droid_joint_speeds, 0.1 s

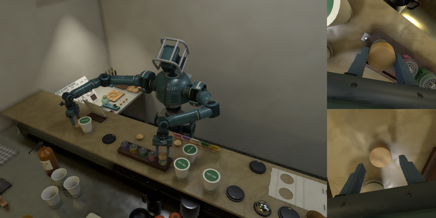R joints 107 57 -117 47 -75 88 -122, 514 -563 63, -1 0 -100, -94 -33 1, 66. L joints 109 33 -108 86 -85 81 -109, 559 186 96, 20 8 -98, 35 -94 -1, 48. Torso joints 504. Base. Camera 1341 615 1063, -72 -38 -58, -46 89 -2

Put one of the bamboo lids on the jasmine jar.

[-0.01, -0.02, 0.00, -0.03, 0.01, 0.00, -0.01, 0.40, -0.09, -0.08, 0.06, -0.30, 0.22, 0.10, -0.23, 0.65, 0.000, 0.000, 0.000, 0.00]
